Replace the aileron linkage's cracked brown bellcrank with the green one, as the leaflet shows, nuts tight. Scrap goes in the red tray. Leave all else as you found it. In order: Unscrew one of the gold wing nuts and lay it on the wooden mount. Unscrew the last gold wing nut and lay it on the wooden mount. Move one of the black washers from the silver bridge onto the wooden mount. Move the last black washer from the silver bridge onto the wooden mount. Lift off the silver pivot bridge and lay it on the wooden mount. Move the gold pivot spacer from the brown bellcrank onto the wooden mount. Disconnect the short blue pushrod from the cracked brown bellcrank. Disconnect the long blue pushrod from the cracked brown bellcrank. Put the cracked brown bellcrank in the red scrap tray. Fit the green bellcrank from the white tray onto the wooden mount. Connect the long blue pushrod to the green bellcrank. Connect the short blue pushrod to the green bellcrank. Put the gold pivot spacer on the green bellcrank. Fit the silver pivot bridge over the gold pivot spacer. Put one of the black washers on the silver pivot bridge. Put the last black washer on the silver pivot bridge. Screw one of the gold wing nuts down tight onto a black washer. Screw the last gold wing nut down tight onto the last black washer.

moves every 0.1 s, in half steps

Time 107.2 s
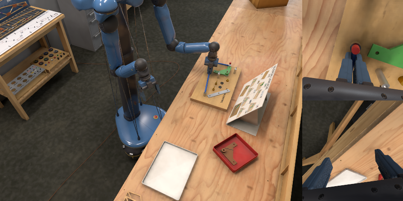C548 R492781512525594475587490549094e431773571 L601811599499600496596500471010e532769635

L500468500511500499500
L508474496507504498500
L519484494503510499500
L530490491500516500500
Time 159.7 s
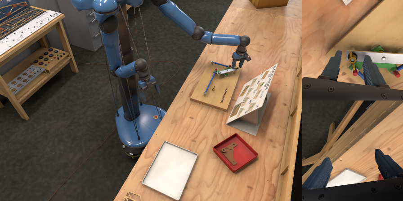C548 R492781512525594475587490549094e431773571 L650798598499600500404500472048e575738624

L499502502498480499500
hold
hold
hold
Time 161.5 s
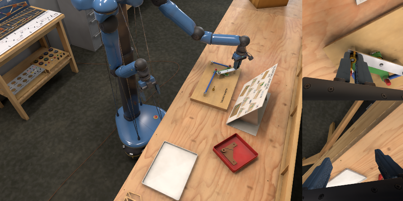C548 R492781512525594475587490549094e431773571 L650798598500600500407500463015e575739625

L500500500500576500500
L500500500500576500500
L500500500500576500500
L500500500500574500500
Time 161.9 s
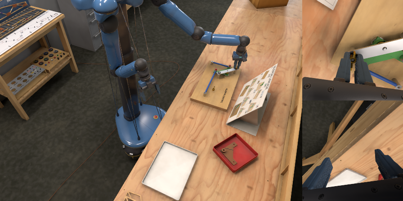C548 R492781512525594475587490549094e431773571 L650798598500600500402500520015e575739625

L500500500500570500500
L500500500500564500500
L500500500500562500500
L500500500500560500500
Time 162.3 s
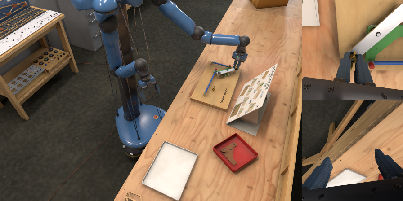C548 R492781512525594475587490549094e431773571 L650798598500600500420500560015e575739625

L500500500500560500500
L500500500500562500500
L500500500500562500500
L500500500500560500500
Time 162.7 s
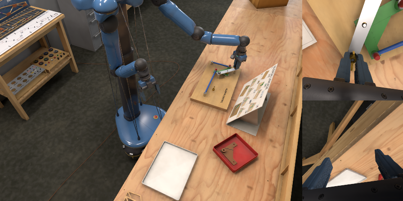C548 R492781512525594475587490549094e431773571 L650798598500600500461500592015e574739625

L500500500500562500500
L500500500500562500500
L500500500500560500500
L500500500500562500500
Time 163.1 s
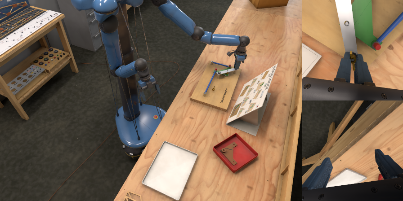C548 R492781512525594475587490549094e431773571 L650798598500600500506500600014e574739625

L500500500500562500500
L500500500500562500500
L500500500500564500500
L500500500500564500500
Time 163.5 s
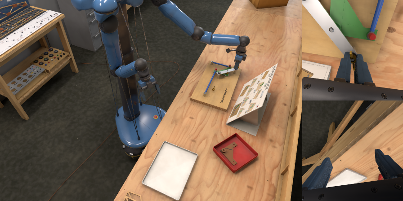C548 R492781512525594475587490549094e431773571 L650798598500600500549500587014e574739625

L500500500500550500500
L500500500500534500500
L500500500500500500500
hold
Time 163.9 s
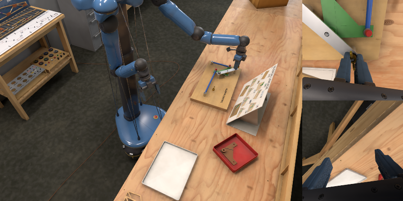C548 R492781512525594475587490549094e431773571 L650798598500600500560500580014e574739625

hold
hold
hold
L500500500500498500520
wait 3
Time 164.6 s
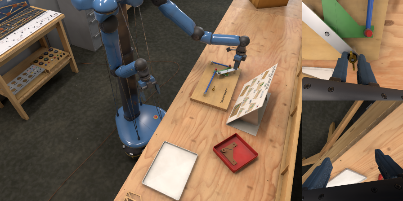C548 R492781512525594475587490549094e431773571 L650798598500600500559500581031e574739625

hold
L500486500
L498466499500500500518
L483460486500498500500
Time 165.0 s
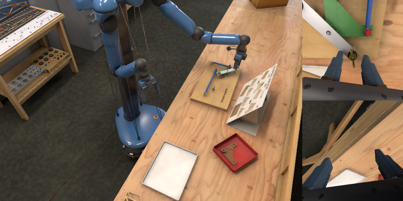C548 R492781512525594475587490549094e431773571 L650796598500600500559500581041e574739625

L461468466500494500500
L443486450500492500500
L436504439500492500500
L433516436500494500500
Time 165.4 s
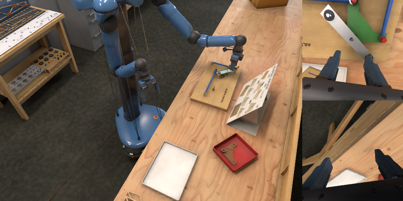C548 R492781512525594475587490549094e431773571 L641791590501600500555500583052e567746621

L430520437499496502500
L431522440499496502500
L433524440500496500500
L431526440500496500500
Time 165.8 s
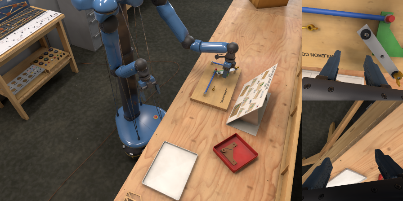C548 R492781512525594475587490549094e431773571 L623796574501600500552500586052e556752617

L432526438499496502500
L434526438499496502500
L435526441500496500500
L445526450500494500500
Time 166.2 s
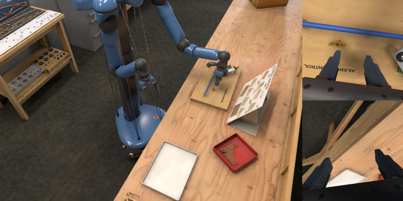C548 R492781512525594475587490549094e431773571 L608802561500600500549500587052e548755612

L459524464500490500500
L476518477498490499500
hold
hold
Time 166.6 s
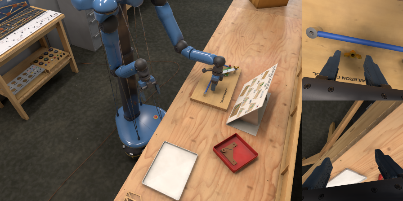C548 R492781512525594475587490549094e431773571 L602806555501600500543500590052e545756611

hold
L500500500
L498504499
L498520499499500502500
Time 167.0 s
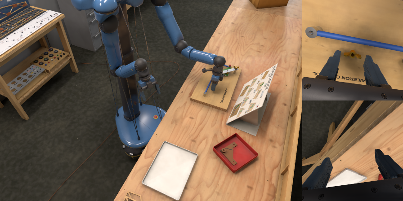C548 R492781512525594475587490549094e431773571 L602807556501600500544500590052e545756611

L500532500
L499524502
L499510502
L500502500
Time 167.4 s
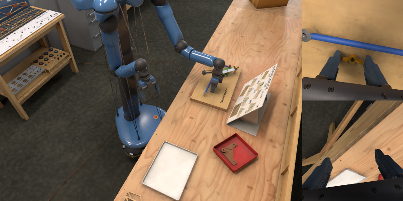C548 R492781512525594475587490549094e431773571 L602812556500600500544501590052e545757611

hold
hold
L500500500500500500460
L500500500500500500460
L500500500500500500460
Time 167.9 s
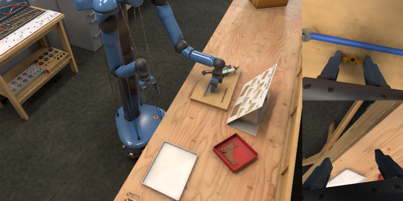C548 R492781512525594475587490549094e431773571 L602812555500600500544501590042e545757611

L500498500500500500460
L500498500500500500461
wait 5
L499494502
L499488502500492500500
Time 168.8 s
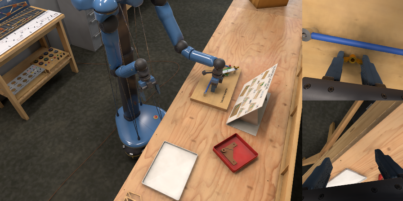C548 R492781512525594475587490549094e431773571 L602811556500600500544501590039e545757611

L504476512500460500500
L511462525500426500500
L514458534500412500500
L516462541502408501500
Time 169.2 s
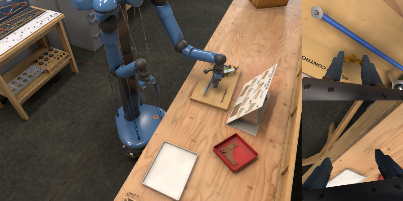C548 R492781512525594475587490549094e431773571 L604804560500600499497501600039e545757613

L519468546501404503500
L522472549500404500500
L523476552500404500500
L523476552500402500500
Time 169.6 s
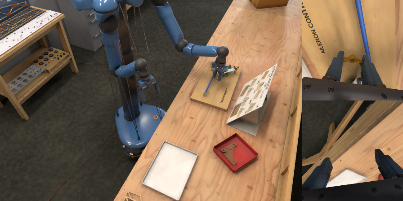C548 R492781512525594475587490549094e431773571 L609798571500600499430500572039e547758618

L523476552500402500500
L521478551500404500500
L520484549499404497500
L518492542499406497500
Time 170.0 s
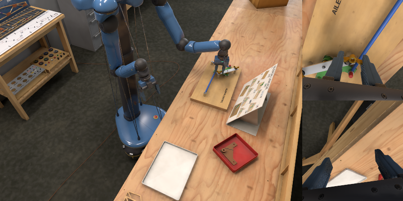C548 R492781512525594475587490549094e431773571 L614793582501600499400501505039e549759622

L513504532500408500500
L510512520501416503500
L505510510501450503500
hold
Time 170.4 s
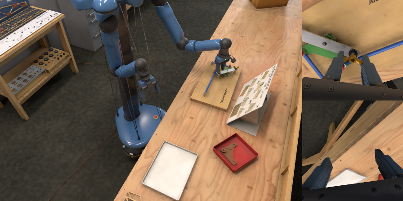C548 R492781512525594475587490549094e431773571 L616795587500600500413500451039e549759624

L500500500500498500500
hold
hold
L499500497
L499502497
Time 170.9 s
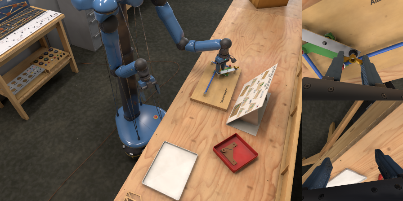C548 R492781512525594475587490549094e431773571 L616795587500600500414500449039e549759624

L500506500
L500510500
L500510500
L500508500
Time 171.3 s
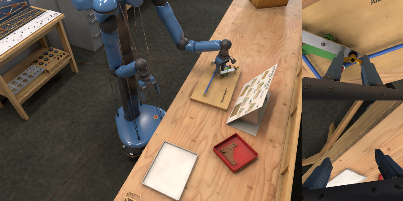C548 R492781512525594475587490549094e431773571 L616797587500600500414500449039e549760625

hold
hold
hold
L500500500500548500500
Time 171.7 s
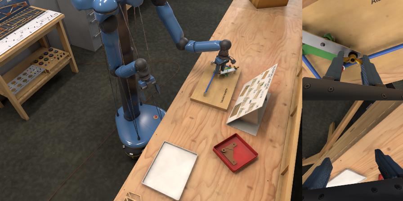C548 R492781512525594475587490549094e431773571 L616797587500600500411500454039e549760625

L500500500500596500500
L500502500500610500500
L500502500500612500500
L500502500500614500500
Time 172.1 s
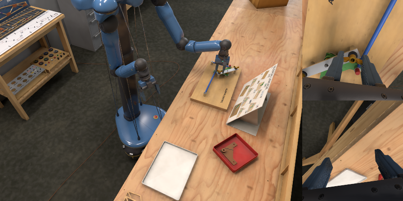C548 R492781512525594475587490549094e431773571 L616797587500600500407500536039e549760625

L500502500500606500510
L500502500500564500509
L500502500500522500500
hold
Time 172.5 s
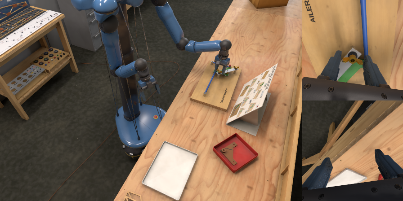C548 R492781512525594475587490549094e431773571 L616797587500600500428500570049e549760625

L501498503
L512488514
L529480522500498500500
L549486504
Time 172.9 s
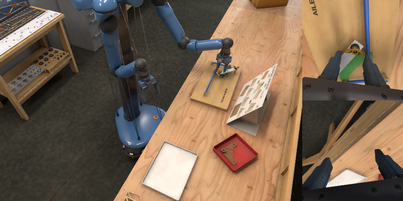C548 R492781512525594475587489549094e431773571 L620795590500600499428500569048e551758625

L559496479500498500500
L540500461
L511500449501498498500
L481498448501498498500
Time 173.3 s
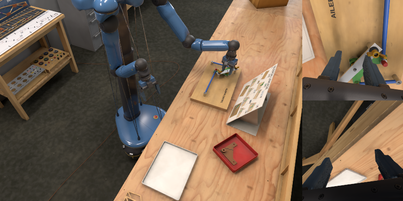C548 R492781512525594475587490549094e431773571 L627795581500600500427500568048e559752620

L462498456500498500500
L451498471
L449500489500498500500
L460500514
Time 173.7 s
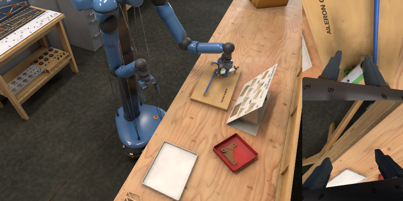C548 R492781512525594475587490549094e431773571 L617795576500600500426500568047e553755618

L474500534500498500500
L495502547
L516502554499498502500
L535500547
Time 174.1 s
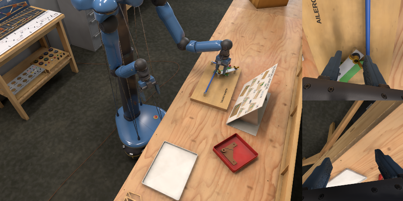C548 R492781512525594475587489549094e431773571 L618795586500600500425500567048e551758623

L548500535500498500500
L549500512
L544500489501498498500
L526498466
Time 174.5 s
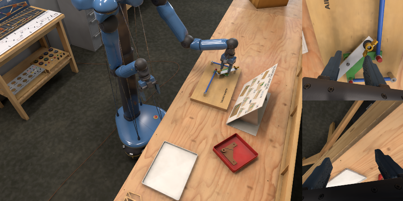C548 R492781512525594475587490549094e431773571 L628795587500600500424500565048e557754623

L507498452
L484498446500498500500
L466500451
L454500468498498499500
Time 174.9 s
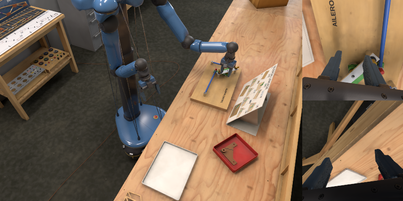C548 R492781512525594475587490549094e431773571 L623795576500600500424500565047e557752618

L449500489
L458500513500498500500
L472500533
L493500546499498502500
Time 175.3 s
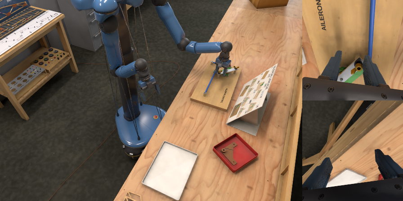C548 R492781512525594475587490549094e431773571 L616795580500600500423500564047e550757620

L512500552
L532500549500498500500
L546500538
L550500514502498501500
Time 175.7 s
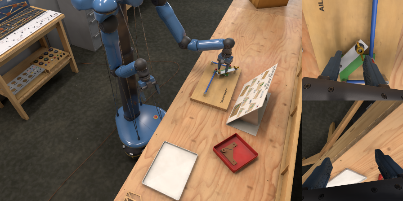C548 R492781512525594475587489549094e431773571 L623795589500600499422500563048e553757624

L545500492
L527498469
L509498453499498497500
L486498447
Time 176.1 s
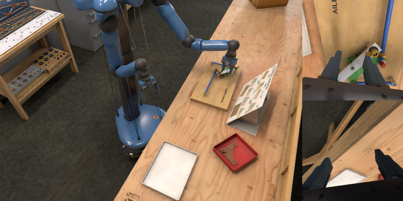C548 R492781512525594475587490549094e431773571 L628796582500600500421500562048e559752620

L468500450
L455500464500498500500
L450500486
L457500509500498500500
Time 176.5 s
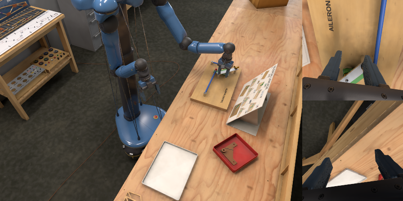C548 R492781512525594475587490549094e431773571 L618796576500600500421500561047e554754618

L468500527
L482500523
hold
hold
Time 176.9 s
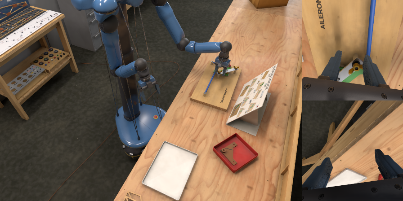C548 R492781512525594475587490549094e431773571 L615796580500600500420500560047e550758621

hold
hold
hold
L508500526500498500500
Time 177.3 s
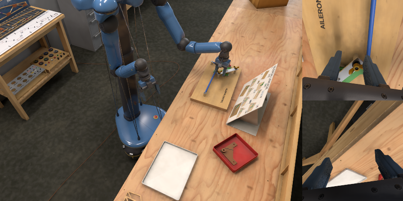C548 R492781512525594475587490549094e431773571 L615796580500600500420500560048e550758621

L519500551
L534500551
L544500540500498500500
L549500518
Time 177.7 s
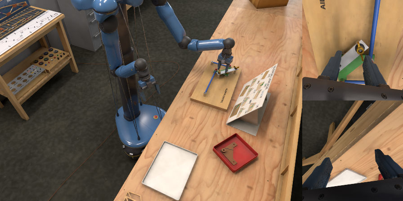C548 R492781512525594475587490549094e431773571 L623796589500600499419500559048e553757624

L544500493
L529498470
L510498451501498498500
L488498446
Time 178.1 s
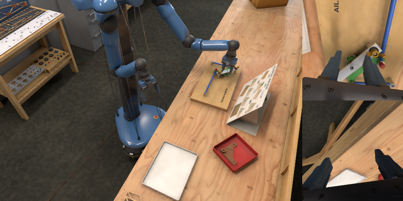C548 R492781512525594475587490549094e431773571 L628796582500600500419500558048e559752620

L470500450
L457500465500498500500
L451500484
L455500508498498499500
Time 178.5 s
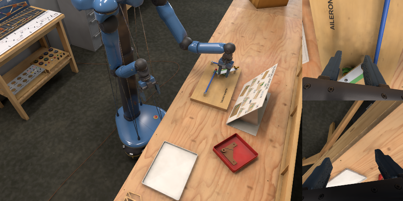C548 R492781512525594475587490549094e431773571 L619796576501600500418500557047e554754618

L469500530
L491500546499498502500
L508502551501490503500
L505504537500454500500
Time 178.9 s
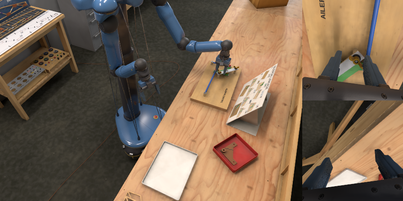C548 R492781512525594475587489549094e431773571 L618796585500600500413500550048e551758623

L493508523500418500500
L491510508500402500500
L497508501502406501500
L498506499502442501500
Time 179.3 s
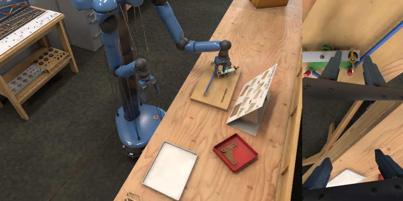C548 R492781512525594475587490549094e431773571 L616798587500600500401500490048e549760625

L501502498500480500500
hold
hold
L499498502500484500500
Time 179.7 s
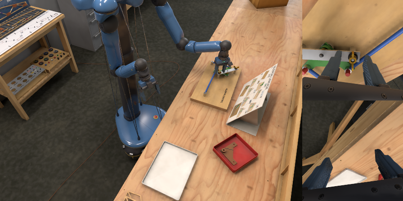C548 R492781512525594475587490549094e431773571 L616798587500600500402500479048e549760625

L499498502500468500460
L500500500500476500460
L498500499500492500460
L498498499500500500460
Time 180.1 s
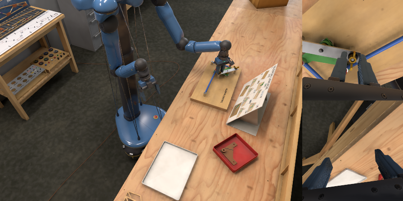C548 R492781512525594475587490549094e431773571 L616798587500600500406500465019e549760625

L500500500
hold
hold
hold
L500500500500532500500
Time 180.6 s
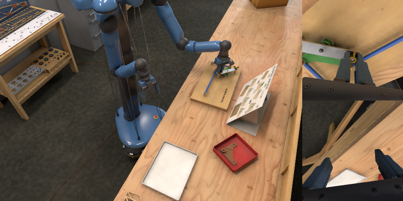C548 R492781512525594475587490549094e431773571 L616798587500600500406500465015e549760625

L500500500500564500500
L500500500500574500500
L500500500500574500500
L500500500500574500500
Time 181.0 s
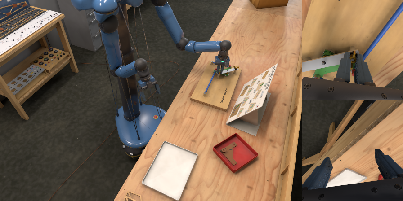C548 R492781512525594475587490549094e431773571 L616798587500600500402500518015e549760625

L500500500500574500500
L500500500500570500500
L500500500500564500500
L500500500500560500500
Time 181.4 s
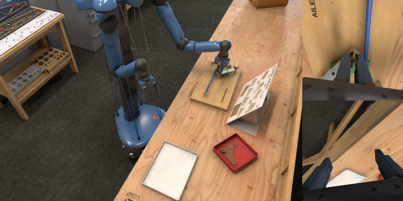C548 R492781512525594475587490549094e431773571 L616798587500600500421500561015e549760625

L500500500500560500500
L500500500500560500500
L500500500500560500500
L500500500500562500500
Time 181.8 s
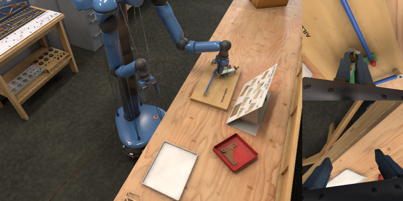C548 R492781512525594475587490549094e431773571 L616798587500600500462500592015e549760625

L500500500500562500500
L500500500500562500500
L500500500500560500500
L500500500500560500500
